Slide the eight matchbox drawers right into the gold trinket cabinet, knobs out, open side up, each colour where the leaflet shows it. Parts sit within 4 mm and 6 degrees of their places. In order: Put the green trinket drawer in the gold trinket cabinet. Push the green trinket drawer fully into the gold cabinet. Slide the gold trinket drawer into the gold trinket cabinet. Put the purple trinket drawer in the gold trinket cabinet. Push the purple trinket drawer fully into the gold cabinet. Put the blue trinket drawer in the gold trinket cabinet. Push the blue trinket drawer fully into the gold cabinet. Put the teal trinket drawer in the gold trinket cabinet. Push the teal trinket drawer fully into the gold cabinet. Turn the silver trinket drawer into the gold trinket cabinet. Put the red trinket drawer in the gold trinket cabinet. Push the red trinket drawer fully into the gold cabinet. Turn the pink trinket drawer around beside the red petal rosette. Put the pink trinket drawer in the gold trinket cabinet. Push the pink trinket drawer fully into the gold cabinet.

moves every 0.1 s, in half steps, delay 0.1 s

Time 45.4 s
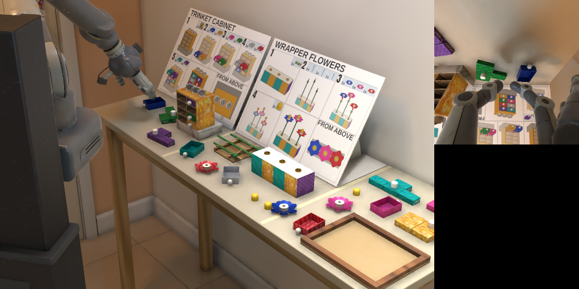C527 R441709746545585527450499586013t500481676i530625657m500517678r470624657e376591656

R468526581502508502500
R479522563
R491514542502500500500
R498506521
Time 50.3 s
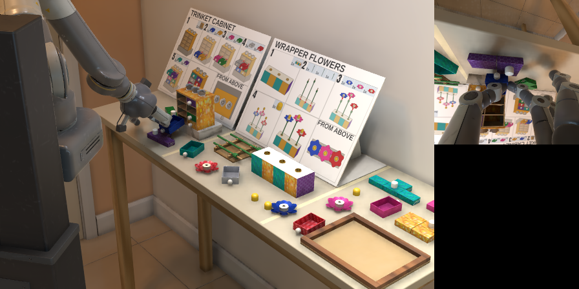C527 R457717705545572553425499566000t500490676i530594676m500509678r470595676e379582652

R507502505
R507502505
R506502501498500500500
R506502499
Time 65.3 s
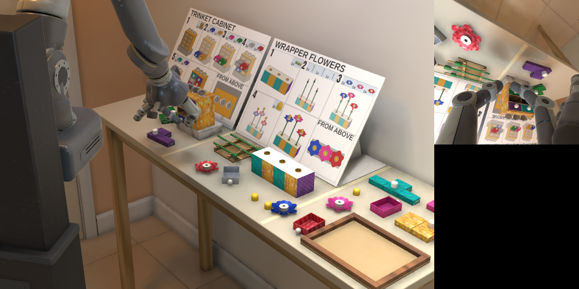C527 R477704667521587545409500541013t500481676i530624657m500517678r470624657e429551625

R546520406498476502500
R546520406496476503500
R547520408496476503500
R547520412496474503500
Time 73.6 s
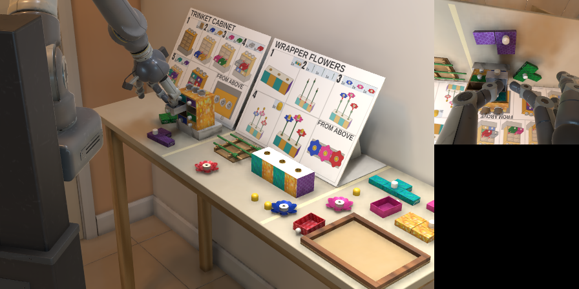C527 R461701709534589531435498576013t500481675i530616665m500517678r470616664e402561640

R481482485502498498500i500508493r500508494
R476492480503494495500i500504496
R473506476503494493500i500503497r500502498
R473514476503494493500
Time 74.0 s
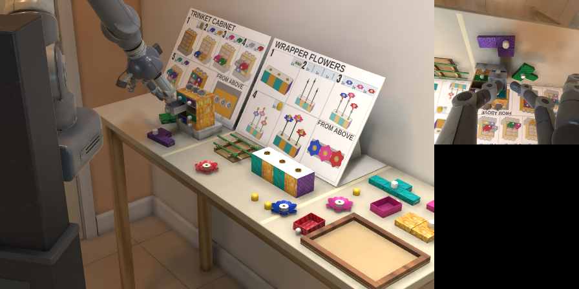C527 R457698706535588534433498574013t500481675i530620661m500517678r470624657e397558637

R476524480503494493500r500501499
R483528487503494495500i500505496r500503497
R495526493501494496500
R504520499i500503497r500504496
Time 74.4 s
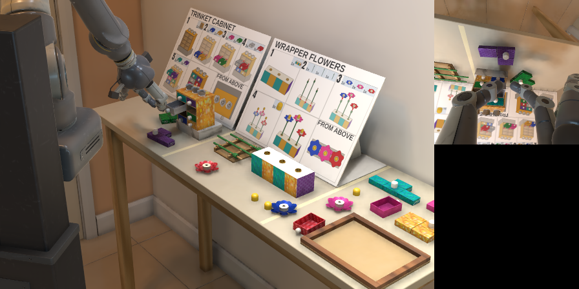C527 R453703702537585537429499571013t500481675i530623658m500517678r470622660e393560639

R512512510
R522504519502500500500
R528500519
R528498521
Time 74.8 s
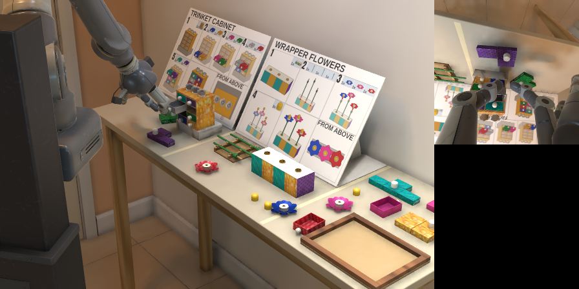C527 R457706705537585538429500570013t500481675i530625656m500517678r470621660e396563642

R526498520
R522498519
R516498511
R512498508
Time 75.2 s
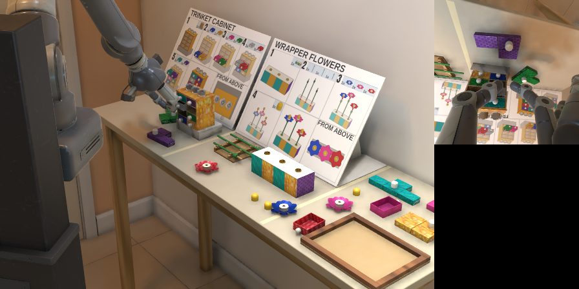C527 R462705709537585538429500570013t500481675i530625656m500517678r470621660e400564643

hold
hold
R494494487
R488488468
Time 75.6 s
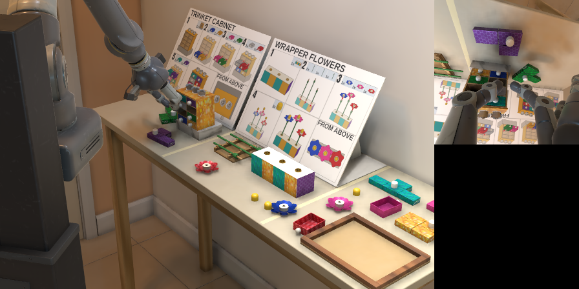C527 R462705709537585538429500570013t500481675i530625656m500517678r470621660e401563642

R500488441
R519492422498500500500
R537500412499500504500
R549504410499502506500
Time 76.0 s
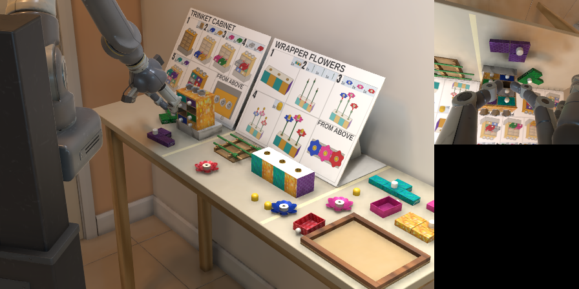C527 R464703696537585538429500570013t500481675i530625656m500517678r470622660e407557636

R555506409497502507500
R557506411
R557508411499500504500e590484456
R555508411499502506500
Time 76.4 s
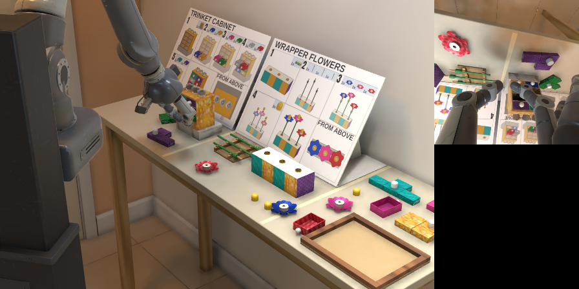C527 R478705674534587536429498571013t500481675i530625656m500517678r470622660e425552628

R557506409497502507500
R555506411
R555506411499500504500
R555508409499502504500
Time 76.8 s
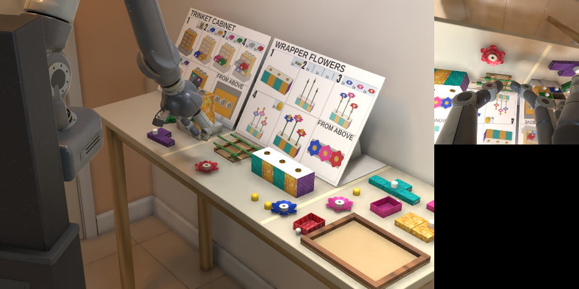C527 R489706656531588535430497571013t500481675i530625656m500517678r470622660e442551616

R557508411499502504500
R555508411499502504500
R557506411499502504500
R555506411499502504500
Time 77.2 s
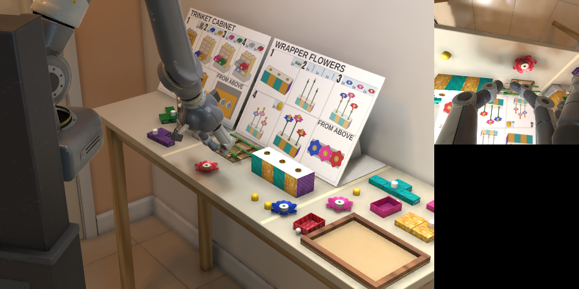C527 R503708634529590534431495572013t500481675i530625656m500517678r470622660e455551603

R555506409497502505500
R555506411497500505500
R557508411499500504500
R557508411499502504500
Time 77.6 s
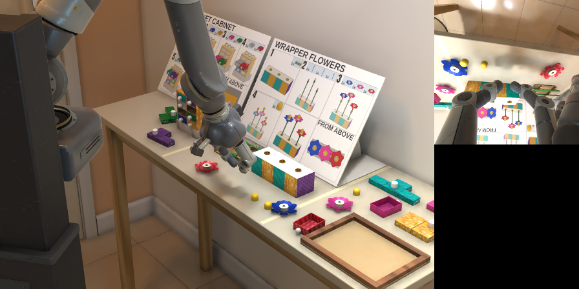C527 R514709617526591532431494572013t500481675i530625656m500517678r470622660e465553586

R555506411499502504500
R555506411499502504500
R556508413499500506500
R556508413497500507500
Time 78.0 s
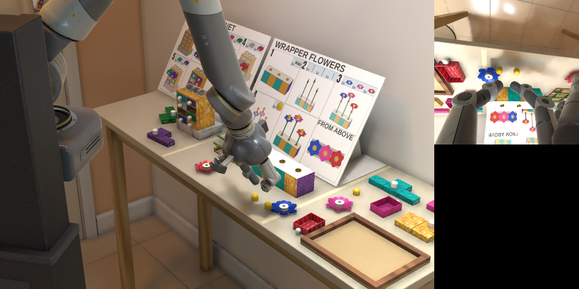C527 R528711595523592532432492573013t500481675i530625656m500517678r470622660e471557575

R554510417
R552512428
R545514447
R533512470498502500500
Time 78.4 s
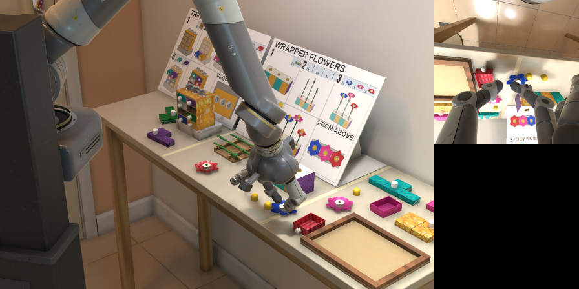C527 R539714579521593531433491573013t500481675i530625656m500517678r470622660e478563573

R516508489
R506502497
hold
hold
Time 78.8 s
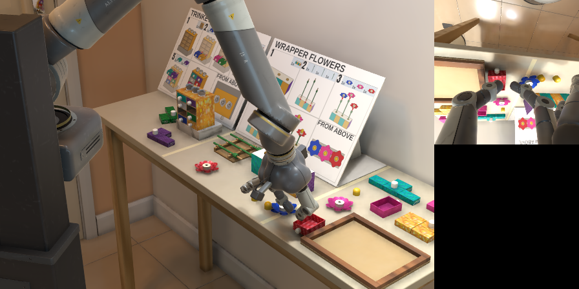C527 R541715578521593530433491574013t500481675i530625656m500517678r470622660e479565573

R498500502
hold
hold
R498500502
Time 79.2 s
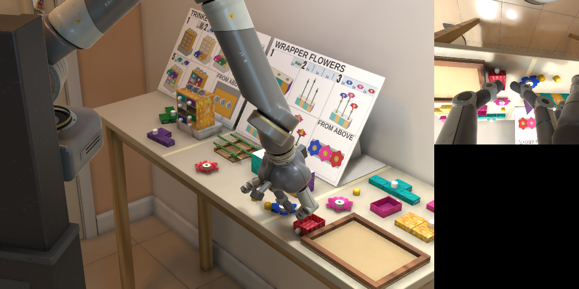C527 R541715578521593530433491574013t500481675i530625656m500517678r470622660e479565573

hold
hold
hold
R507516507500502500500e510512490
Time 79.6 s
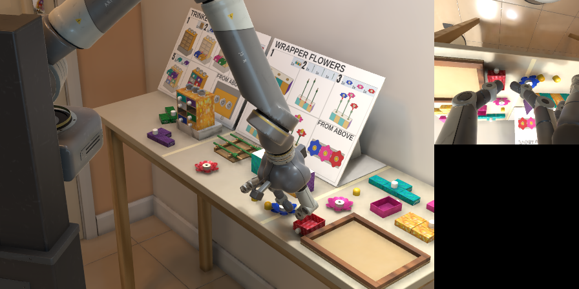C527 R541715578521593530433492574013t500481675i530625656m500517678r470622660e479565573

R512530512e519522491
R512534512e520524497
R510528510t500503501m500495500r500503497e518522499
R507518507t500504501e512514500
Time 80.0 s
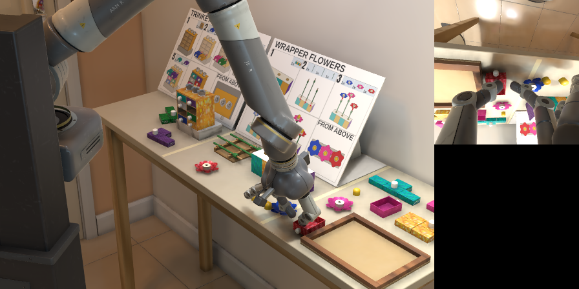C527 R544722581521593530434491574010t500482676i530625656m500515678r470621660e483570572

R503512504t500504500m500495500e508510499
Rt500506500m500494500e502504500
Rt500505500m500495500
Rt500505500m500495500
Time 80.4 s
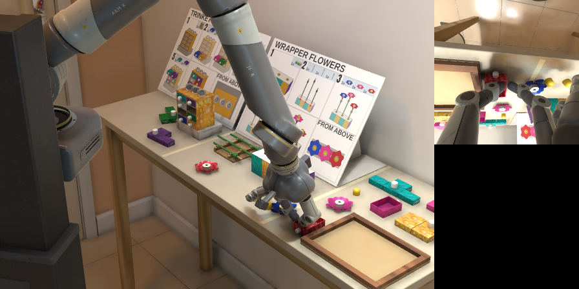C527 R544722581522593529434492574000t500487676i530625656m500510679r470621661e484571572

Rt500501500i500499501m500498499
Rt500506497i500496503m500488494r500502498
R498500502t500513494i500493506m500478488r500499501
R493488505t500517491i500493506m500472484r500495504
R484470511t500512494i500492506m500480490r500493506
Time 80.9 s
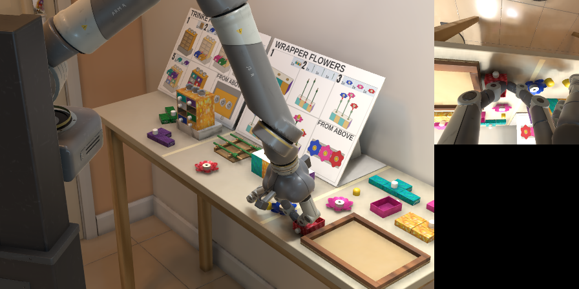C527 R544722581521593530434492574000t500489675i530620661m500508678r470619662e483570573

R468458528t500506497i500492506m500488495r500492506
R454456549502500500500i500492506r500493505
R445466569504500497500i500492505
R441478578503498495500i500492505r500499501
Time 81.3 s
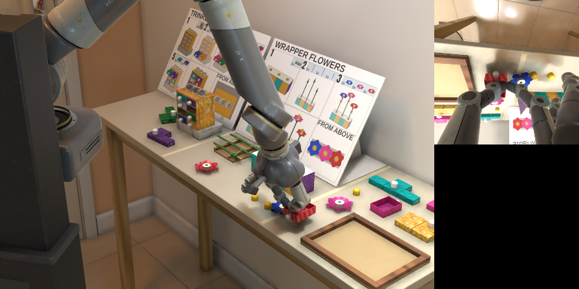C527 R536714589522593530434491575000t500488675i530611668m500508678r470608670e475561575

R437486582503496495500t500508497i500492505m500487494
R438490584504496497500t500507497i500492505m500488494r500501499
R440492584504496497500i500493504
R441494581504496497500i500496502r500499500
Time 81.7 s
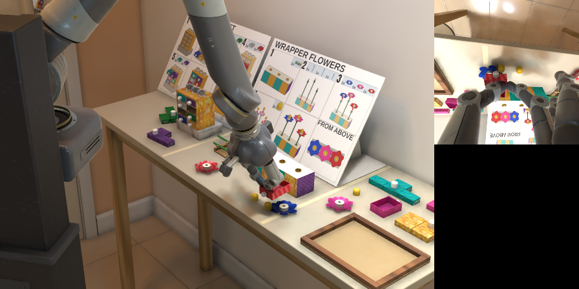C527 R523711607525591533432492573000t500488675i530601674m500508678r470607671e469555578

R439494582504496497500m500488495r500497502
R438494584503496495500t500509496i500498500m500485493r500495503
R438494584503498495500t500511495m500483491
R440492584503498495500t500513494i500497501m500480490r500498501
